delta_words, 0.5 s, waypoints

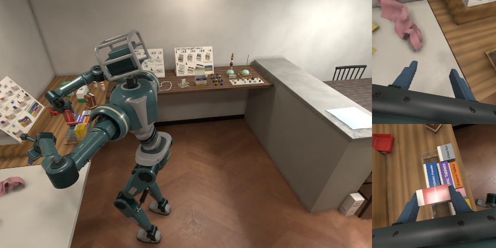R -773 780 1226, -9 82 57, 99 -1 17, 56. L -739 783 802, -59 77 24, 39 0 92, 66. Base. Camera 1776, 0 58 81, 100 -1 0

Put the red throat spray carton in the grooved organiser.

R right 3 down 40 tipaway 0 close 10 L right 0 B500500500
